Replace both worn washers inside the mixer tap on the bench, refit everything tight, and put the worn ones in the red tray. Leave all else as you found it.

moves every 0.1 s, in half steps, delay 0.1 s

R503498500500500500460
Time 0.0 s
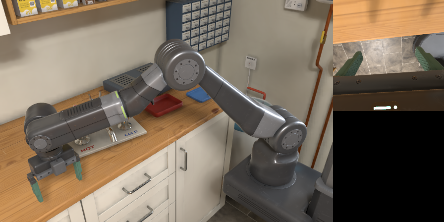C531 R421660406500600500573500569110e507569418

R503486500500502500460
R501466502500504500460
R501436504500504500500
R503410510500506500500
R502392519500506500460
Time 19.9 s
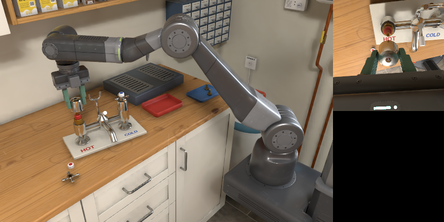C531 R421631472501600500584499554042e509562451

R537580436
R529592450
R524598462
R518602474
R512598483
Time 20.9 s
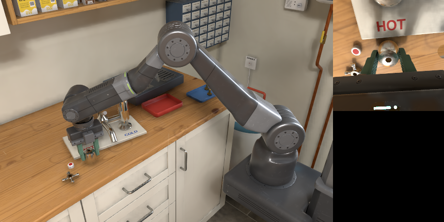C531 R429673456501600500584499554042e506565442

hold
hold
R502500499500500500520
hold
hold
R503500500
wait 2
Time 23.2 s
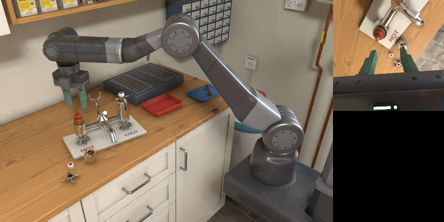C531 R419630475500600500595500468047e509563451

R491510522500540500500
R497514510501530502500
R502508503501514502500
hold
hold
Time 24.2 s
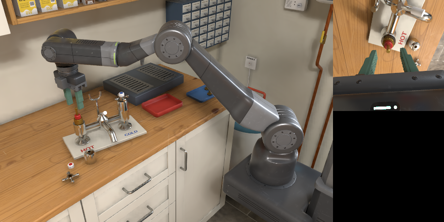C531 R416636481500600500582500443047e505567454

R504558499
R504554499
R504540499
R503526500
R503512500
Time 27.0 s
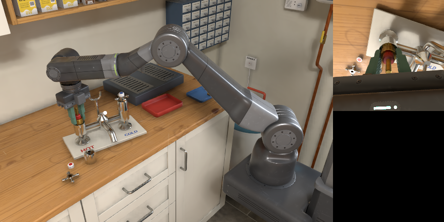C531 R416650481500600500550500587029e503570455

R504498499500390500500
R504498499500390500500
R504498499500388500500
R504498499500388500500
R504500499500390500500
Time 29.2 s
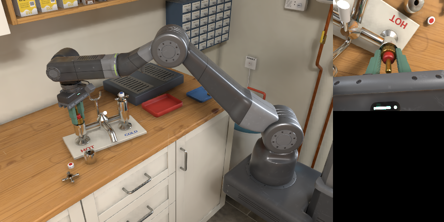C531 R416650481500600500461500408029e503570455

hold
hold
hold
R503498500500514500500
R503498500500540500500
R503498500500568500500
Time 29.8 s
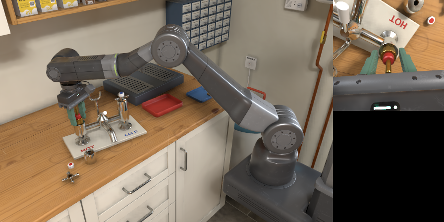C531 R416651481500600500457500410043e503570455

R503498500501594502500
R503498500501608502500
R502496499500612500500
R502496499500612500500
R503498500500612500500
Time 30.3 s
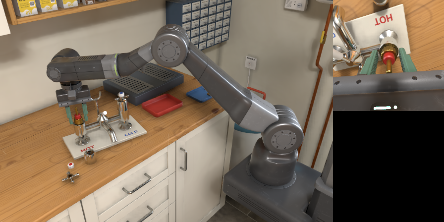C531 R416651481500600500404500472043e503570455

R503498500500612500500
R503498500500614500500
R503498500500614500500
R504498499500612500500
R504498499500612500500
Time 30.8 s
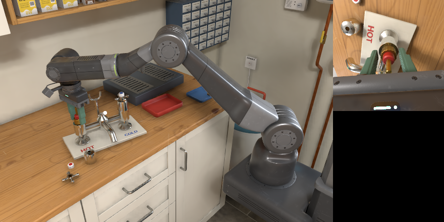C531 R416651481500600500428500569043e502570455

R503498500500612500500
R503498500500612500500
R503498500500614500500
R503498500501614502500
R503498500501612502500
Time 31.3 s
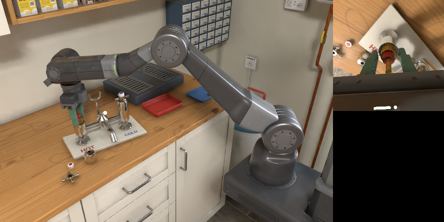C531 R416651481500600500524500597043e502570455

R503498498500612500500
R503498500500612500500
R503498500500612500500
R503496500498614501500
R503498500498614501500
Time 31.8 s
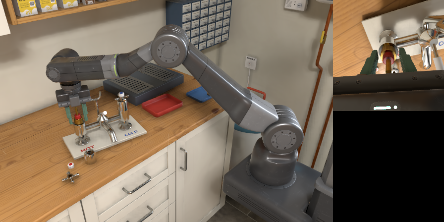C531 R416651481501600500596499528043e502570455

R503498500500612500500
R504498499500612500500
R503498498501612502500
R503498500501602502500
R503498500500582500500
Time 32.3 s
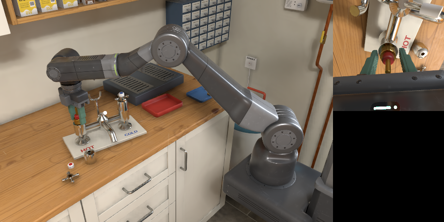C531 R416651481500600500572500431043e503570455

R503498500500554500500
R503498500500526500500
hold
hold
R503498500500498500460
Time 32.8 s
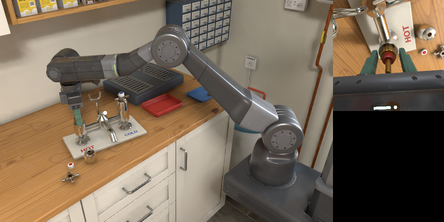C531 R416651481500600500536500407043e503570455

R503496500500498500460
R503496500500500500460
R504498499500500500460
hold
hold
hold
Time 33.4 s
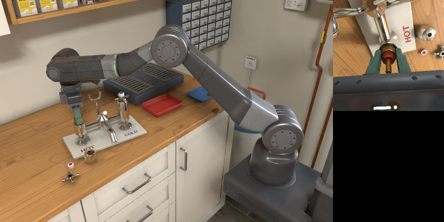C531 R416651481500600500537500407029e503570455

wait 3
R504498499500474500500
R504498499500444500500
R504498499500416500500
R503498498500398500500
R503498498500388500500
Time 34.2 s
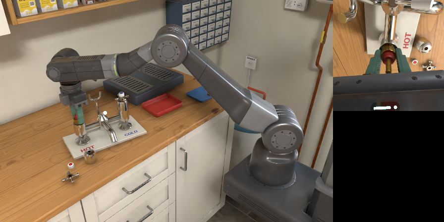C531 R416651481500600500574500433029e503570455

R504498499500386500500
R504498499500386500500
R504498499500386500500
R504498499500386500500
R504498499500386500500
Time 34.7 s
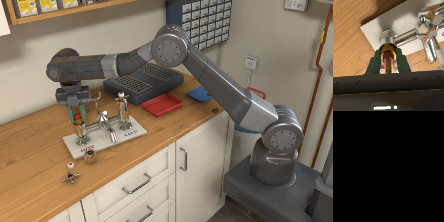C531 R416650481500600500595500530029e503570455

R504498499500386500500
R504500499500386500500
R504500499500386500500
R504500499500386500500
R504500499500384500500
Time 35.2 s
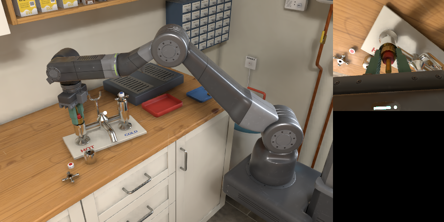C531 R416650481500600500522500598029e503570455

R504500499500384500500
R504500499500386500500
R504500499500386500500
R504500499500386500500
R504500499500386500500
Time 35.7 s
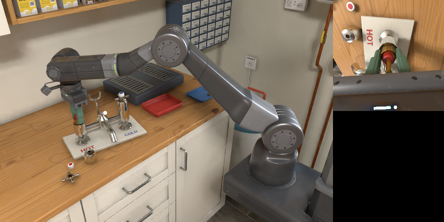C531 R416650481500600500426500567029e503570455

R504500499500386500500
R504500499500386500500
R504500499500386500500
R504500499500386500500
R504500499500386500500
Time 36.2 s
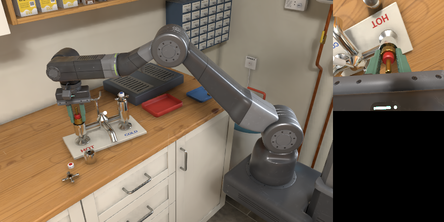C531 R416650481500600500405500469029e503570455

R504500499500390500500
R503500500500408500500
R503500500500430500500
R503500500500460500500
hold
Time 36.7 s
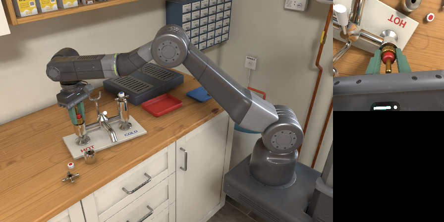C531 R416650481500600500458500409029e502570455

R504500499500498500500
hold
R504500499500500500514
hold
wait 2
R503500500
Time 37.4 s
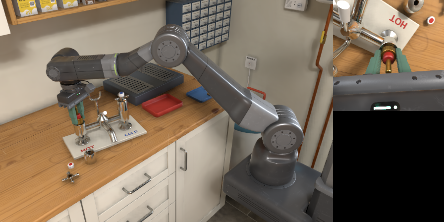C531 R416650481500600500460500408037e503570455

hold
R503498500500504500500
R503498500500526500500
R502498499501554502500
R502496499501582502500
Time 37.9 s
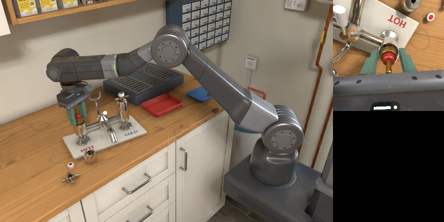C531 R416651481500600500448500414043e502570455

R504496499500602500500
R503498500500610500500
R503498500500612500500
R503498500500614500500
R503498500500614500500
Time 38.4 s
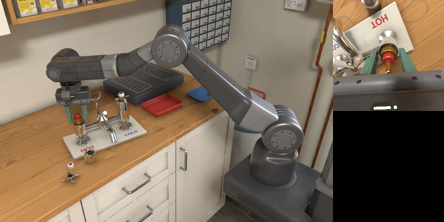C531 R416651481500600500400500493043e503570455

R503498500500612500500
R503498500500612500500
R504498499500612500500
R504498499500612500500
R503498500500612500500
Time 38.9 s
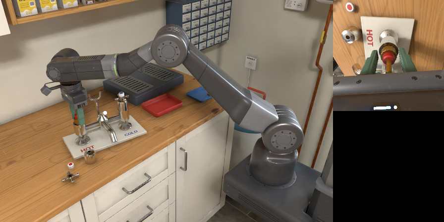C531 R416651481500600500444500583043e503570455

R503498500500614500500
R503498500500614500500
R502496499500612500500
R502496499500612500500
R503498500500612500500
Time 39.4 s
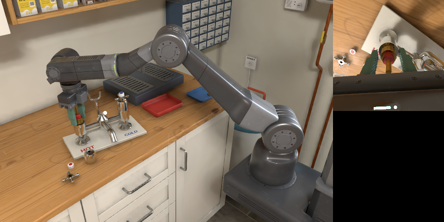C531 R416650481500600500544500590043e502570455

R503498500500612500500
R503498500501614502500
R504498499501614502500
R504498499500612500500
R503498500500612500500
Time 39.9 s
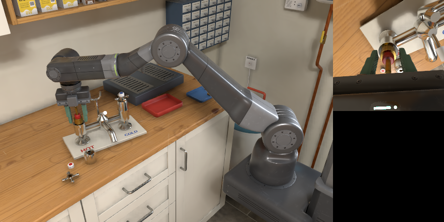C531 R416651481500600500600500507043e503570454

R503498500500612500500
R503498500500612500500
R503498500500610500500
R503498500501594502500
R503498500501570502500
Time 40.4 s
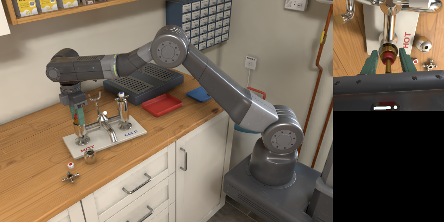C531 R416651481501600500558500419043e502570455

R504496499500538500500
R503498500500514500500
hold
R503498500500500500460
R504498499498498501460
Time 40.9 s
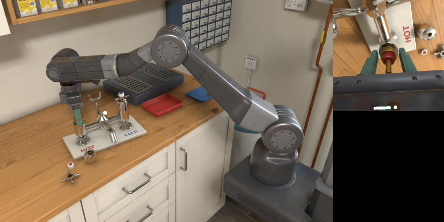C531 R416651481500600500536500407043e502570455

R503498498498498501460
R503496500500500500467
hold
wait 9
R503494498500474500500
R503494498500444500500
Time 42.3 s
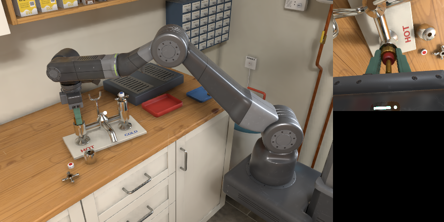C531 R416651481500600500537500407029e503570455

R504494499500416500500
R504494499500396500500
R504494499500388500500
R504494499500388500500
R503494498500388500500
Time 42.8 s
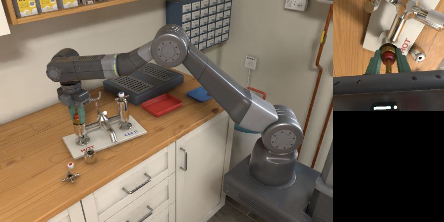C531 R416651481500600500591500459029e503570455

R503496498500386500500
R503496498500386500500
R504496499500386500500
R504496499500386500500
R504496499500386500500
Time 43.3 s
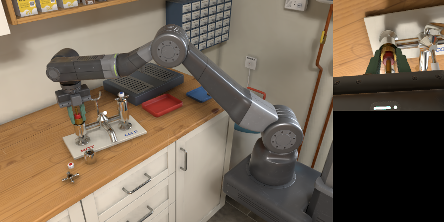C531 R416651481500600500581500559029e503570455

R504496499500386500500
R504496499500386500500
R506496498500388500500
R504496499500388500500
R504496499500386500500
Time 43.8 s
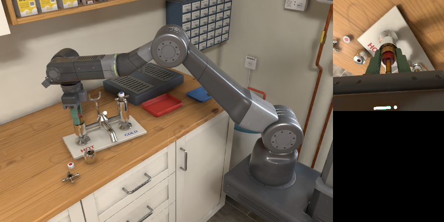C531 R416651481500600500490500599029e503570454

R504496499500386500500
R504496499500388500500
R504496499500388500500
R504496499500386500500
R504496499500386500500
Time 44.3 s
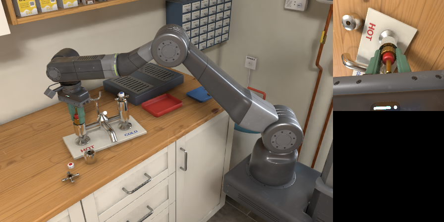C531 R416651481500600500409500541029e503570454

R504496499500388500500
R504496499500388500500
R504496499500386500500
R504496499500390500500
R504496499500408500500
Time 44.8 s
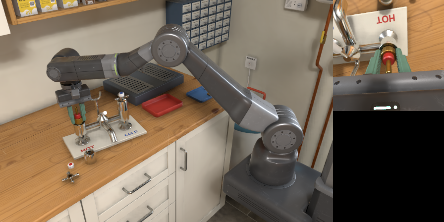C531 R416650481500600500419500441029e503570455

R504496499500430500500
R503496500500460500500
hold
hold
hold
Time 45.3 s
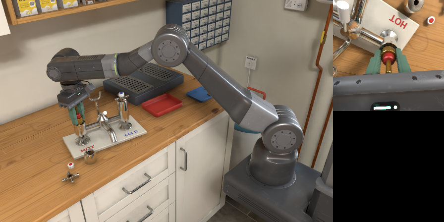C531 R416650481500600500460500408029e503570455

R504498499500500500514
hold
hold
hold
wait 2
R503498500500514500500
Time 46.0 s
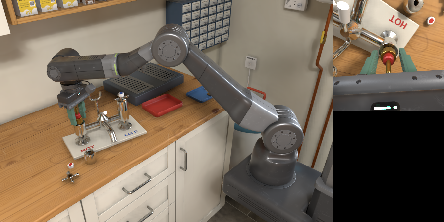C531 R416650481500600500460500408043e503570455

R503498500500540500500
R503498500500568500500
R503498500500592500500
R503496500500608500500
R503496500500612500500
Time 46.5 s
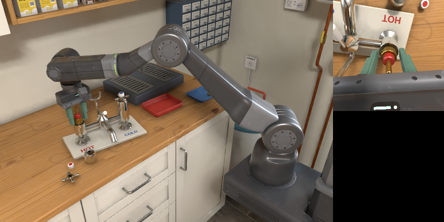C531 R416650481500600500423500436043e503570455

R503498500500612500500
R503498500500612500500
R502498499500614500500
R502498499500614500500
R504498499500612500500
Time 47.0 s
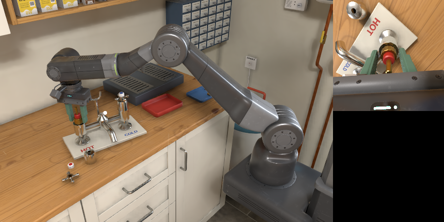C531 R416650481500600500406500534043e503570455

R504498499500612500500
R503496500500612500500
R503498500500612500500
R503498500500614500500
R503498500500614500500
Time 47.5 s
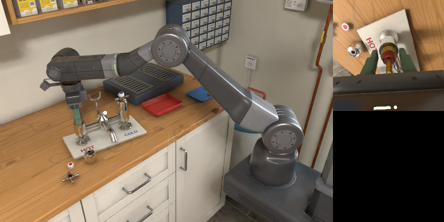C531 R416650481500600500482500598043e503570455

R503498500500612500500
R503498500500612500500
R504498499500612500500
R504498499500612500500
R503498500500612500500
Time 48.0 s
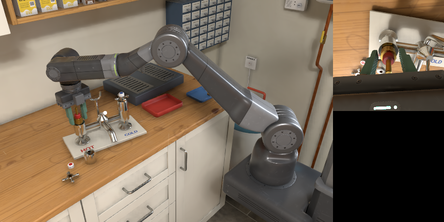C531 R416650481500600500576499564043e503570455

R503498500500614500500
R503498500501614502500
R502496499501612502500
R502496499498612501500
R503498500498612501500
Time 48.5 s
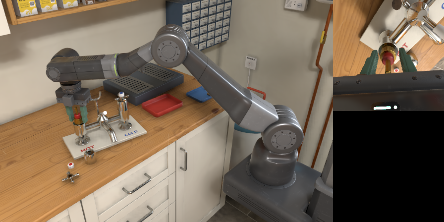C531 R416650481500600500594500466043e503570454

R504498502500602500500
R504498499500584500500
R503498498500556500500
hold
R503498500
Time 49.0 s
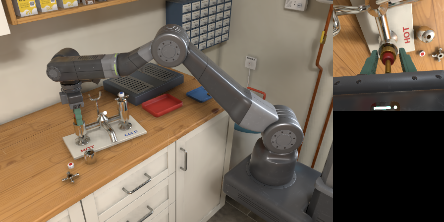C531 R416650481500600499539499408043e503570455

R503498500501500502500
R503498500501500502460
R503496500500500500460
R503498500500500500460
hold
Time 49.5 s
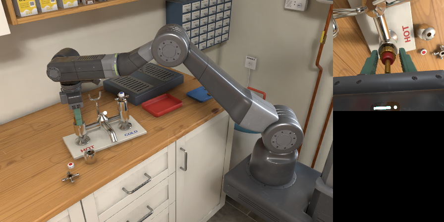C531 R416650481500600500537500407043e503570455

R504498499500500500471
hold
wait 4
R504494499500484500500
R504488499500462500500
R504488499500432500500
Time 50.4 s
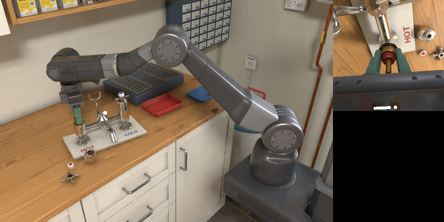C531 R416650481500600500544500410029e503570455

R504488499500406500500
R504488499500392500500
R504488499500390500500
R504488499500390500500
R504488499500388500500
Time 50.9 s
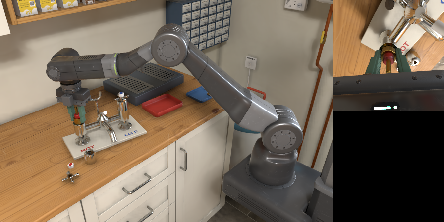C531 R416650481500600500598500478029e503570455

R504488499500388500500
R504488499500390500500
R504488499500390500500
R504488499500390500500
R504488499500390500500
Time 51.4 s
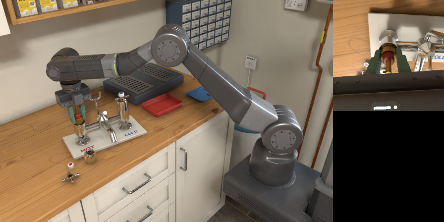C531 R416650481500600500569500572029e503570455

R504488499500388500500
R504488499500388500500
R504488499500392500500
R504488499500410500500
R504488499500432500500
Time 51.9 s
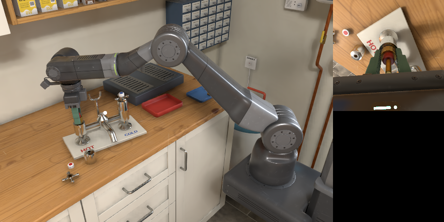C531 R416650481500600500477500597029e503570455

R504496499500462500500
R501502502500486500500
hold
R503496500
R504494499500504500500
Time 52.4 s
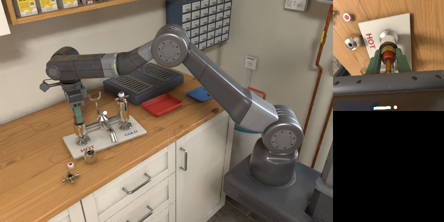C531 R416649481500600500454500589029e503570455

R503486498500516500500
R502478499500528500500
R503470500500536500500
R503468500500536500500
R502470496500536500500
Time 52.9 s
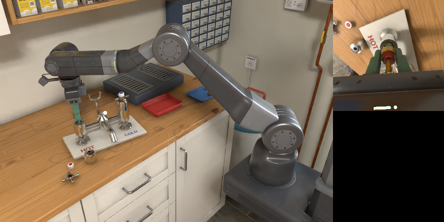C531 R416645481500600500474500597029e503569454

R499474488500536500500
R492486476501536502500
R488502464500536500500
R483518455500538500500
R480528447500538500500
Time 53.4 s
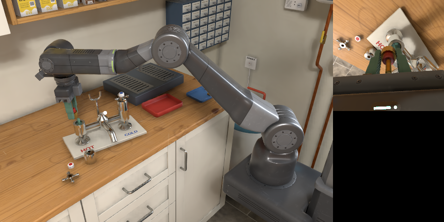C531 R414642475501600500508500600029e503570452

R479536446498536501500
R477540444498536501500
R479540446501536502500
R480542445501536502500
R480542447498536501500
